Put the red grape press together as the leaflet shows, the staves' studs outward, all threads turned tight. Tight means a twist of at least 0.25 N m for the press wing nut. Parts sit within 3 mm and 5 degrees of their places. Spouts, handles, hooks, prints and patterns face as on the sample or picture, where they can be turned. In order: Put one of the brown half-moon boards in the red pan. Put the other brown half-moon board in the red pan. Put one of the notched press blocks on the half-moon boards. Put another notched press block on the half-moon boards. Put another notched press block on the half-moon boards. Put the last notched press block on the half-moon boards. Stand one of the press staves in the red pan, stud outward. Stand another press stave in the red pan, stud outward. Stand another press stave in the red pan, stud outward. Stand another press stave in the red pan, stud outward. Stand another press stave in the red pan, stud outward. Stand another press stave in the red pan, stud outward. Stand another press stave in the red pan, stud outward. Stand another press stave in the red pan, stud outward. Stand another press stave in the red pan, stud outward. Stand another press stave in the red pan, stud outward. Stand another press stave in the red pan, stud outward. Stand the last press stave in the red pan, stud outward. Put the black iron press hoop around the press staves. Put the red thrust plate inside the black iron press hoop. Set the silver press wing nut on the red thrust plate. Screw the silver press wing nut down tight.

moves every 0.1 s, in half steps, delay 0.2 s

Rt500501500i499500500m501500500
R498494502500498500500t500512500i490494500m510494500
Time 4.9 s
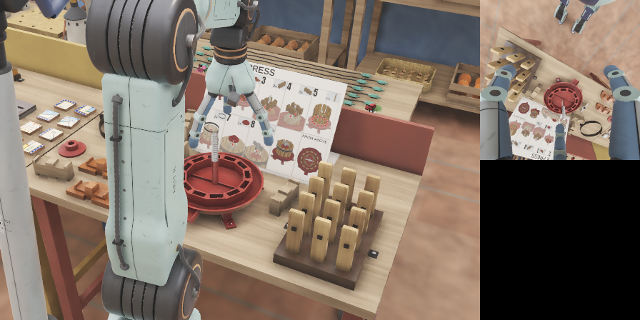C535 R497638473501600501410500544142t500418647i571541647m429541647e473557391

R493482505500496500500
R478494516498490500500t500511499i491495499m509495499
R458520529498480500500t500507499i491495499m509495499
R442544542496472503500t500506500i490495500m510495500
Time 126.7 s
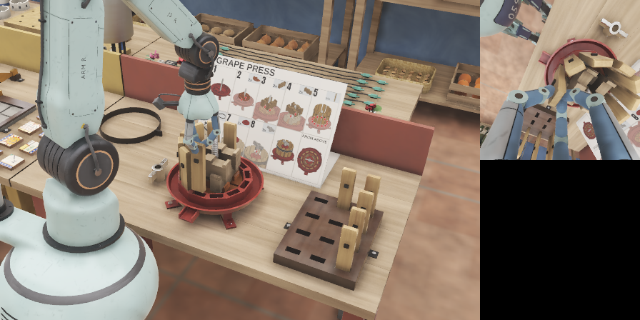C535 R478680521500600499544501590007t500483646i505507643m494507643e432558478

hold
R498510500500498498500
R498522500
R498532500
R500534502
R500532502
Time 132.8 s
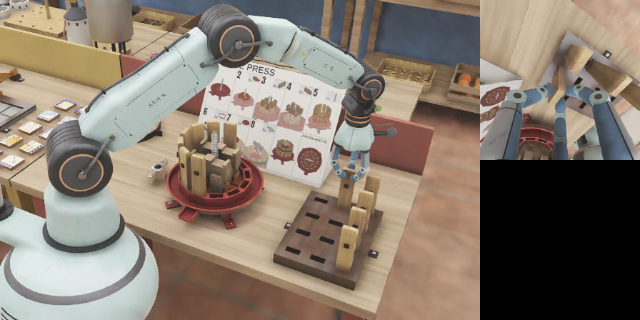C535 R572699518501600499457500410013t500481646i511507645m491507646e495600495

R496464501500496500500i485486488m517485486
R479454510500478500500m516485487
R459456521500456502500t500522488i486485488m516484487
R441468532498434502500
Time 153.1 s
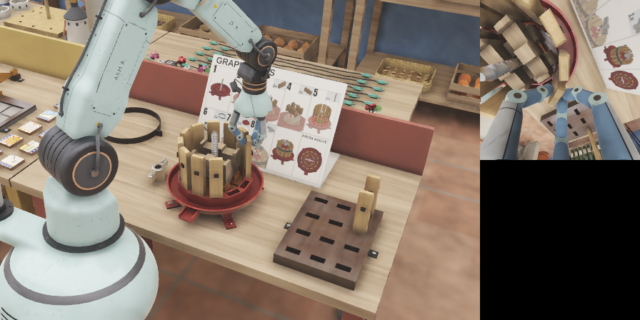C535 R511690541499600501600501504013t500480647i509508643m493508643e458571499

R516452489500516500500t500496500i510504503m488504503
R536456476498532500500
R566478456498556500500
R588504443498576500500t500501500
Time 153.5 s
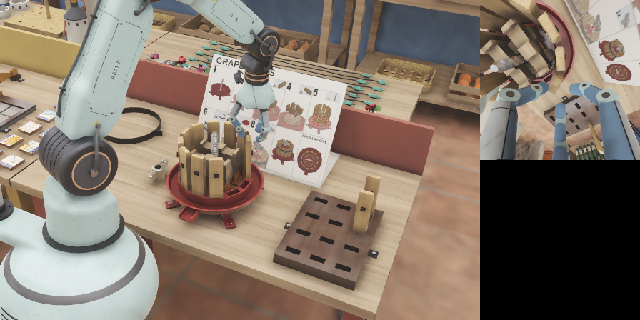C535 R513682539499600502600501496037t500472647i522513646m478513646e456569496

R597516437498586498500i501500500m499500500
R597516435498586498500
R597516435498584498500
R597518435498584498500
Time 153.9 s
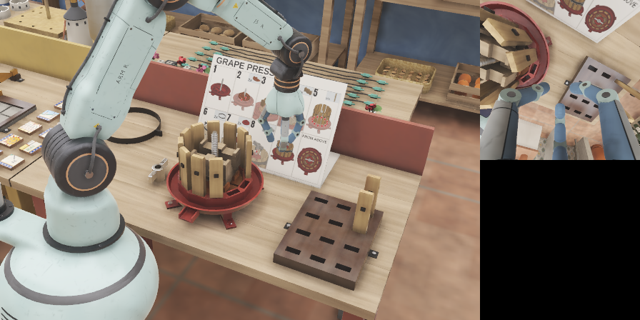C535 R532682527499600501582501443038t500473647i523513646m477513647e464572494

R598518435498586498500
R597516435498586498500
R597516435500586498500
R597516437499584496500
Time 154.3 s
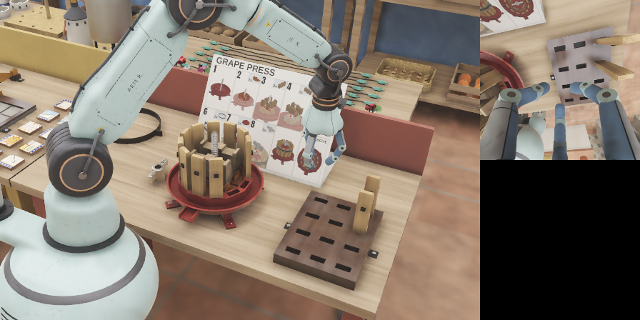C535 R553686512499600500532501405038t500473647i523513646m477513647e478579491

R593518438498582498500
R584520445498574498500
R555530464500548498500
R522540486500520498500
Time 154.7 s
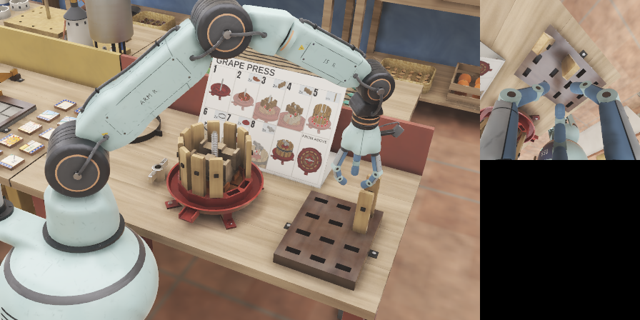C535 R573689498500600500470500405038t500473647i523513646m477513647e492591485

R506542497
R500534502
R500520500500500498500
R500506500
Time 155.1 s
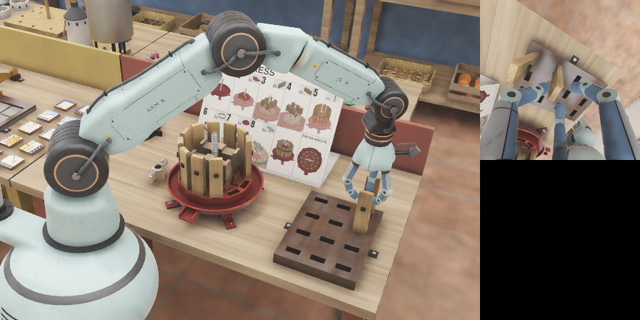C535 R578697495500600500456500410038t500473647i523513646m477513647e498599483

hold
hold
Rt500505500i496498500m504498500
hold
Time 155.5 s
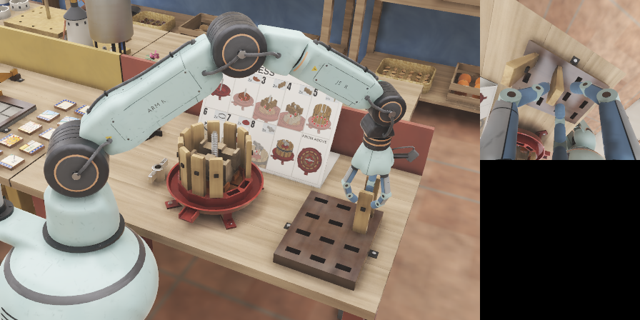C535 R578699495501600500456500410038t500473647i523513646m477513647e499599484

Rt500505500i496498500m504498500
Rt500505500i496498500m504497500
Rt500505500i496498500m504497500
Rt500505500i496498500m504497500
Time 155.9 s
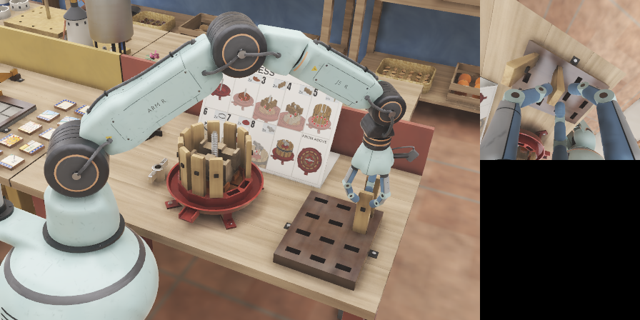C535 R578699495501600500456500410029t500478647i520511646m480511647e499599484

Rt500505500i496498500m505498500
Rt500500499i498499500m501500500
Rt500509496i490494495m510494495
Rt500517491i481488487m519488487
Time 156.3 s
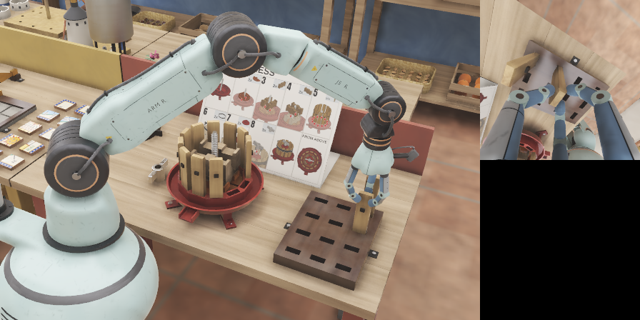C535 R578699495501600500456500410021t500482647i516510647m484510647e499599484

R500496500t500523487i475484482m526484481
R500480500
R494460501500498500500t500523487i485486488m515486488
R469454507500488500500t500522488i486486489
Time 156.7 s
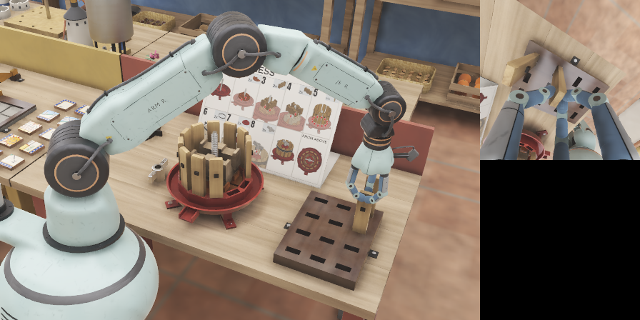C535 R578698495501600500456500410008t500484646i506508642m494508642e499599484

R436456519500476502500m514485488
R406464530500464502500
R385474538500456502500t500523487
R375478539500452502500
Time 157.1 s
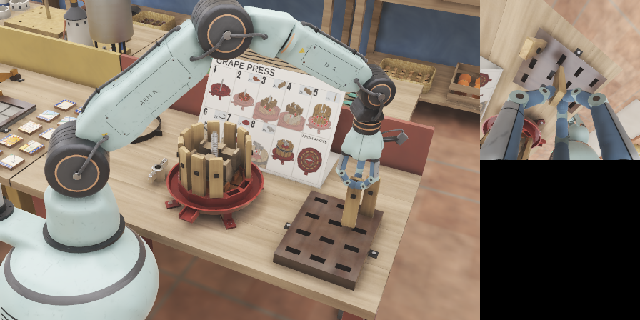C535 R569689498501600500467501405008t500484646i506508642m494508642e492591484

R373478538500450502500i487485489m513484489
R376478537500452502500
R377478539502452502500
R377478539502452502500
